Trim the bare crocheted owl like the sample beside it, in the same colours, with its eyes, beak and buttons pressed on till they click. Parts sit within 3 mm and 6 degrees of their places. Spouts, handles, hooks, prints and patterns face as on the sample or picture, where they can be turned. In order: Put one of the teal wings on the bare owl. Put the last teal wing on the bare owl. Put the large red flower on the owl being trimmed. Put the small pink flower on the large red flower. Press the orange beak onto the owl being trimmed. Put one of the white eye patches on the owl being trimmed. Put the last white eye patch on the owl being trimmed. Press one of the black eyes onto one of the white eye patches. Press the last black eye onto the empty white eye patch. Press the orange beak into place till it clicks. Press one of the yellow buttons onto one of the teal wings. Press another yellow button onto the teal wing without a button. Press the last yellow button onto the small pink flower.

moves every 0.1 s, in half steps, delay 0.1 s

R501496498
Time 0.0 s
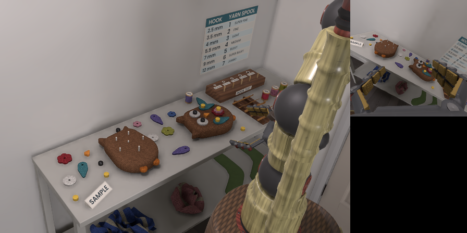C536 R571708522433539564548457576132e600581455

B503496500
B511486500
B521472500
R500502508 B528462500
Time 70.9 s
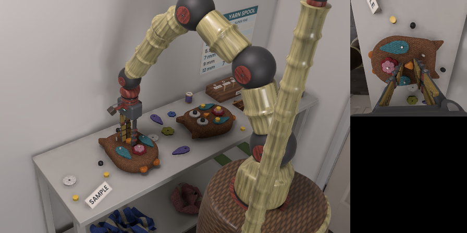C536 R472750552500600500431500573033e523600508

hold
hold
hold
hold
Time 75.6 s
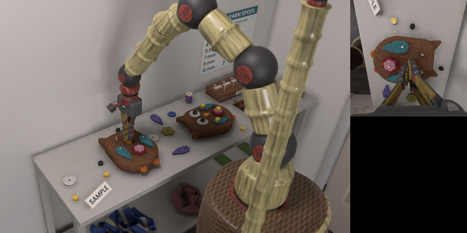C536 R472749552500600500431500573006e523599508

hold
hold
hold
hold
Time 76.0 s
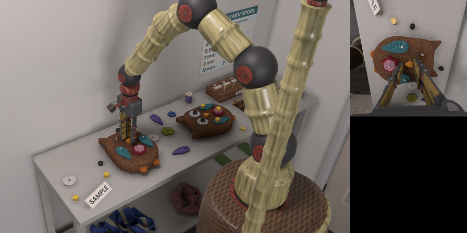C536 R472749552500600500431500573035e523599508

hold
R502502501
R502506501
R502512499
R502514499
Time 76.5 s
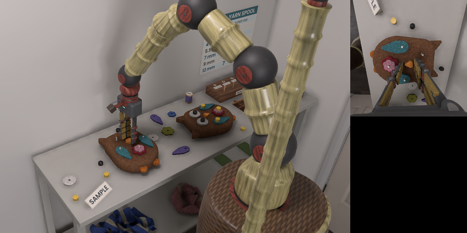C536 R472750552500600500431500573035e523600508

R502512499
R502506501
hold
hold
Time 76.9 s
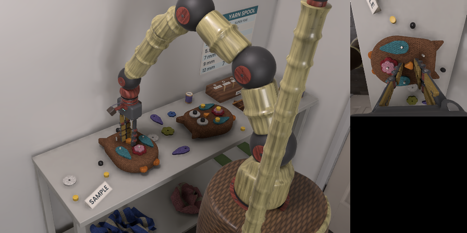C536 R472753552500600500431500573035e522602509

hold
R502496499499500502465
Re486500513
hold
hold
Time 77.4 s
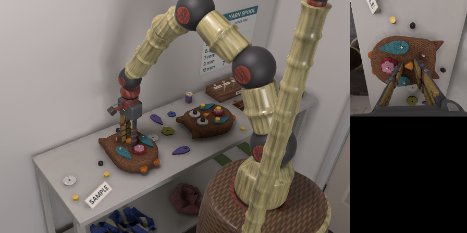C536 R472753552500600500431500573032e521601509

hold
hold
hold
hold
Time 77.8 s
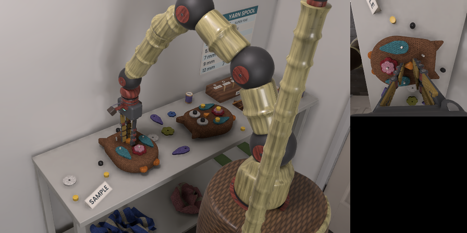C536 R472753552500600500431500573026e521601509

hold
hold
hold
R502496499
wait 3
R502494499
hold
hold
R502496499500500500510
R502498499500500500507
hold
hold
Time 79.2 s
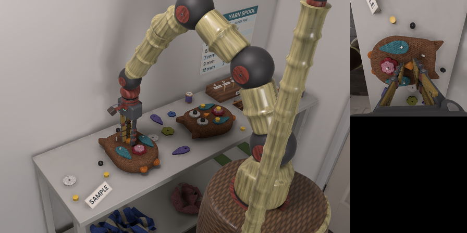C536 R472753552500600500431500573026e521601509

hold
hold
hold
R502496501
hold
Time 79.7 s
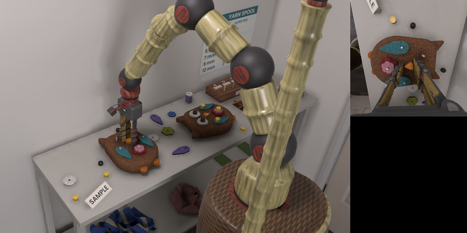C536 R472753552500600500431500573033e521601509

hold
R502488501500500500528
R502476501
R505456504
R514442510501500502500
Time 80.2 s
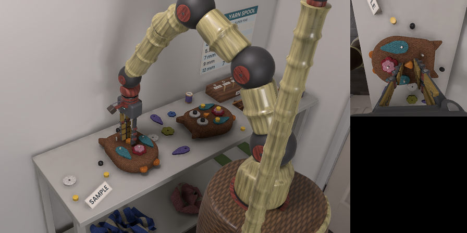C536 R473749552500600500431500573035e523599508

R530438534508500509500
R548444556513500512500
R564464573515500513500
R570484581512500508500
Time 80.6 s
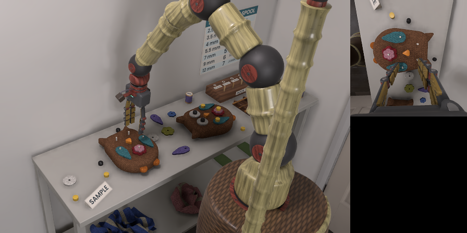C536 R481738562492599508432489572061e534591507

R571514577501500498500
R563534570491500489500
R546554551486500485500
R528560531487500488500
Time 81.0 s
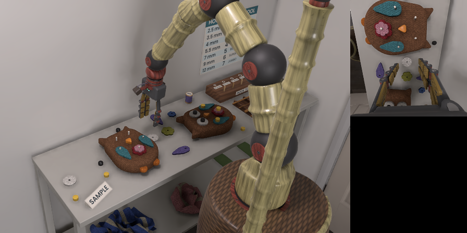C536 R493745576497600503431495572061e536597518

R516552511
R510538501499500498500
R505518497
R501508498
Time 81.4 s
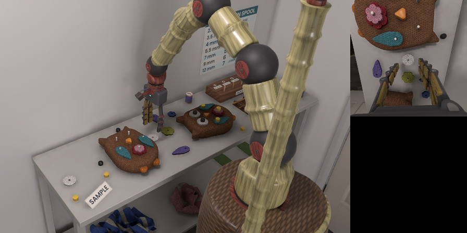C536 R495754578500600499431500573061e534603524

hold
hold
hold
hold
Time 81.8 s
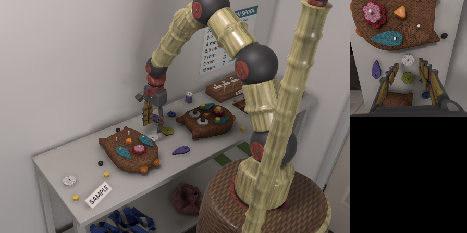C536 R495754578500600500431500573061e534604524

hold
hold
R501496496
R499496496
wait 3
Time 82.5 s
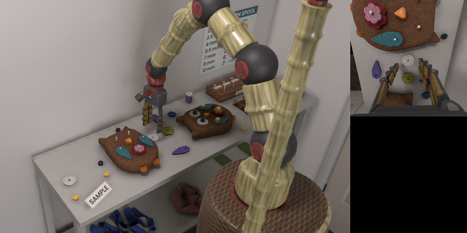C536 R495754578500600500431500573061e534604524

R501506496
R501518496
R501538496
R501550496
R501552496
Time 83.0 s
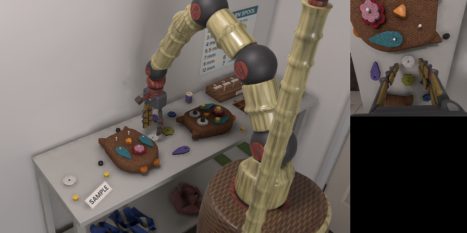C536 R495760578500600500431500573061e532608526

R501544498
R502526499
R503512497
R501500498
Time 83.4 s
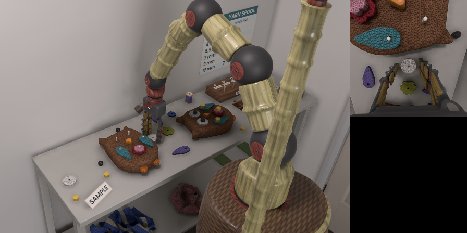C536 R495768578500600500431500573061e530613529

hold
hold
R501496498500500500490
R501494498500500500490
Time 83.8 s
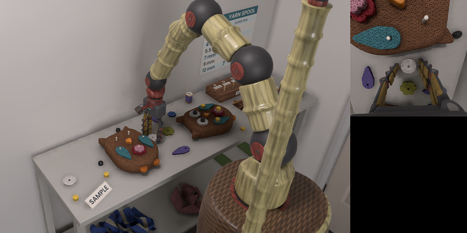C536 R495768578500600500431500573061e530613529

R501494498500500500490
hold
hold
R501496498500500500488
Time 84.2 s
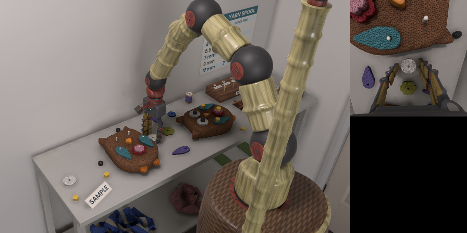C536 R495768578500600500431500573057e530613529

hold
R501496498
hold
hold
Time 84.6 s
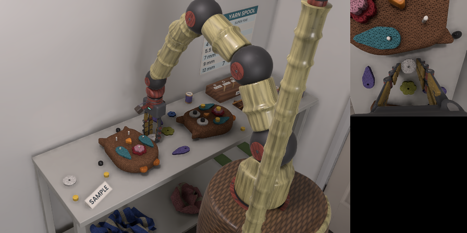C536 R495768578500600500431500573048e530613529

R501488498
R501476498
R501456498
R499438496
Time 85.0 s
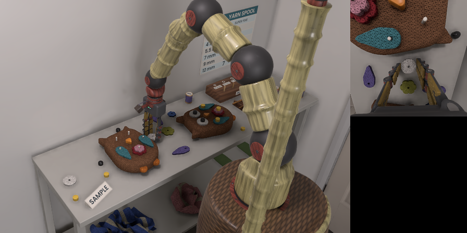C536 R495765578500600500431500573048e531610527

R490420491
R479408486
R460410474
R443422460
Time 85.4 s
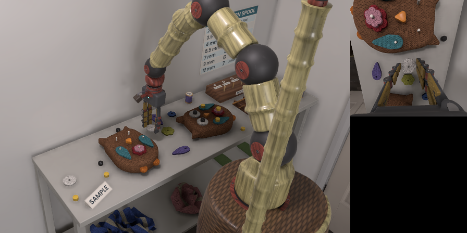C536 R492749576500600500431500573048e534599519

R423446448
R414470444
R413488441
R416498444
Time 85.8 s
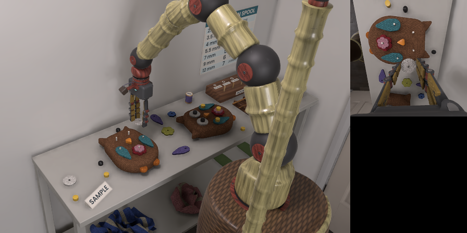C536 R476740566500600500431500573048e527597511

R425504449
R438506457
R455508468
R473512479
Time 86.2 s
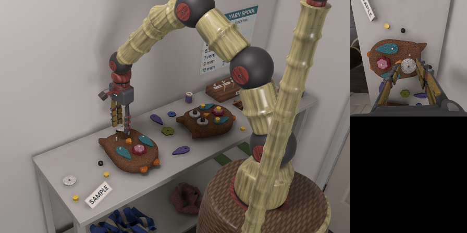C536 R462741556501600500431500573048e520600507

R488510490
R497506497
hold
hold
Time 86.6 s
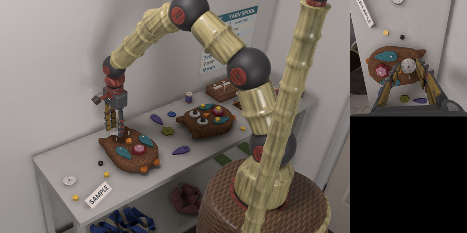C536 R459743554500600500431500573048e518601507

hold
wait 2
R504498501
hold
R504496501
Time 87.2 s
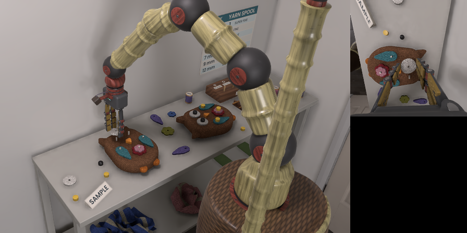C536 R459744554500600500431500573048e518601507

hold
hold
hold
R502502501
R502508501
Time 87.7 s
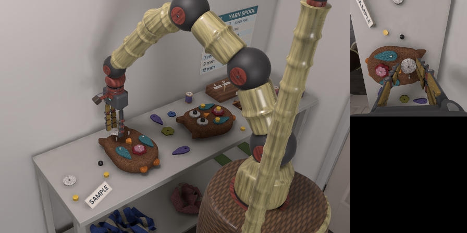C536 R459744554500600500431500573048e518601507

R504516501
R504520501
R502520501
R502518501
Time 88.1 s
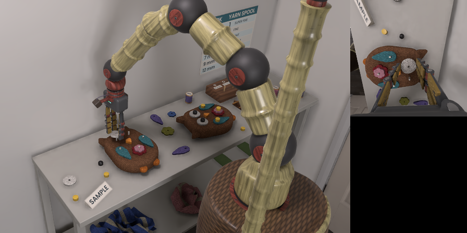C536 R459748555500600500431500573048e517604509

R502516501
R502518501
R502516501
R502514499
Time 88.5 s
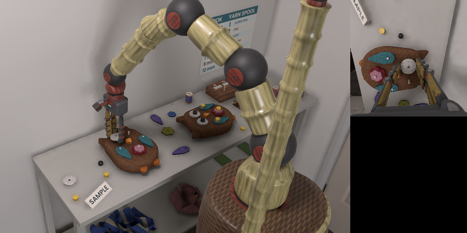C536 R459752555500600500431500573048e516606510

R502508499
hold
R504500499
hold
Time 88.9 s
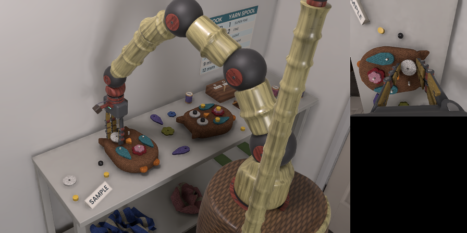C536 R459753555500600500431500573048e515607510

hold
R502498499500500500507
R502496499
hold
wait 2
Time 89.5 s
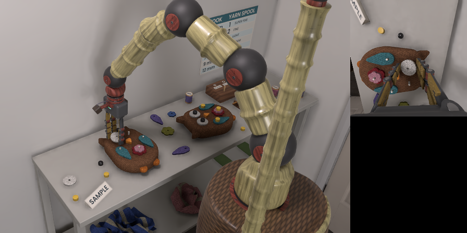C536 R459753555500600500431500573053e515607510

hold
hold
hold
R502488501500500500506
